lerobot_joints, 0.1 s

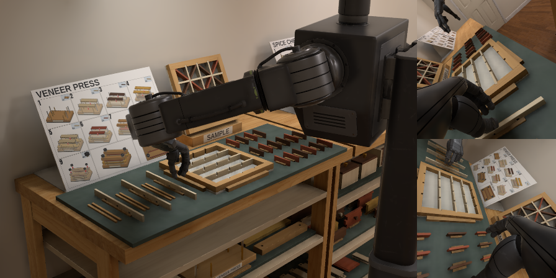R joints -38 62 38 118 83 -63 -24, 379 -413 163, 0 0 -100, 87 50 0, 81, tips 13 -11 103, 20 89 104, 5 90 105, -9 33 56, -18 32 50. L joints 70 26 -95 78 108 -50 -61, 497 13 62, 0 0 -100, 16 99 0, 12, tips 13 -27 105, 20 -51 105, 5 -52 106, -8 -34 56, -18 -33 50. Torso joints 831. Base. Camera -320 1216 705, 48 -80 -35, -86 -51 0
{"right_j1.pos": -38.3, "right_j2.pos": 61.5, "right_j3.pos": 38.4, "right_j4.pos": 118.0, "right_j5.pos": 83.1, "right_j6.pos": -62.5, "right_j7.pos": -23.9, "right_grip.pos": 100, "right_thumb_x.pos": 12.7, "right_thumb_y.pos": -10.6, "right_thumb_z.pos": 103.2, "right_index_x.pos": 19.7, "right_index_y.pos": 89.0, "right_index_z.pos": 104.3, "right_middle_x.pos": 5.5, "right_middle_y.pos": 89.6, "right_middle_z.pos": 105.3, "right_ring_x.pos": -8.5, "right_ring_y.pos": 33.4, "right_ring_z.pos": 55.6, "right_little_x.pos": -17.9, "right_little_y.pos": 32.4, "right_little_z.pos": 50.1, "left_j1.pos": 70.0, "left_j2.pos": 25.8, "left_j3.pos": -94.6, "left_j4.pos": 77.6, "left_j5.pos": 107.7, "left_j6.pos": -50.3, "left_j7.pos": -60.5, "left_grip.pos": 15, "left_thumb_x.pos": 12.7, "left_thumb_y.pos": -26.8, "left_thumb_z.pos": 104.8, "left_index_x.pos": 19.9, "left_index_y.pos": -51.3, "left_index_z.pos": 105.2, "left_middle_x.pos": 5.1, "left_middle_y.pos": -51.8, "left_middle_z.pos": 105.6, "left_ring_x.pos": -8.3, "left_ring_y.pos": -34.2, "left_ring_z.pos": 55.6, "left_little_x.pos": -18.1, "left_little_y.pos": -33.2, "left_little_z.pos": 49.7, "t1.pos": 830.7, "forward.pos": 0.0, "left.pos": 0.0, "turn_left.pos": 0.0}

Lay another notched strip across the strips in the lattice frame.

{"right_j1.pos": -38.3, "right_j2.pos": 61.5, "right_j3.pos": 38.5, "right_j4.pos": 118.0, "right_j5.pos": 83.1, "right_j6.pos": -62.5, "right_j7.pos": -23.9, "right_grip.pos": 100, "right_thumb_x.pos": 12.5, "right_thumb_y.pos": -10.3, "right_thumb_z.pos": 103.3, "right_index_x.pos": 19.2, "right_index_y.pos": 89.0, "right_index_z.pos": 104.3, "right_middle_x.pos": 5.5, "right_middle_y.pos": 89.6, "right_middle_z.pos": 105.3, "right_ring_x.pos": -8.6, "right_ring_y.pos": 33.6, "right_ring_z.pos": 56.1, "right_little_x.pos": -17.4, "right_little_y.pos": 32.4, "right_little_z.pos": 50.2, "left_j1.pos": 68.9, "left_j2.pos": 24.4, "left_j3.pos": -93.1, "left_j4.pos": 73.3, "left_j5.pos": 110.0, "left_j6.pos": -55.2, "left_j7.pos": -69.4, "left_grip.pos": 15, "left_thumb_x.pos": 12.0, "left_thumb_y.pos": -27.2, "left_thumb_z.pos": 104.8, "left_index_x.pos": 19.9, "left_index_y.pos": -51.3, "left_index_z.pos": 105.2, "left_middle_x.pos": 5.1, "left_middle_y.pos": -52.0, "left_middle_z.pos": 105.7, "left_ring_x.pos": -8.3, "left_ring_y.pos": -34.3, "left_ring_z.pos": 55.2, "left_little_x.pos": -18.0, "left_little_y.pos": -33.2, "left_little_z.pos": 49.6, "t1.pos": 830.7, "forward.pos": 0.0, "left.pos": -0.1, "turn_left.pos": 0.0}
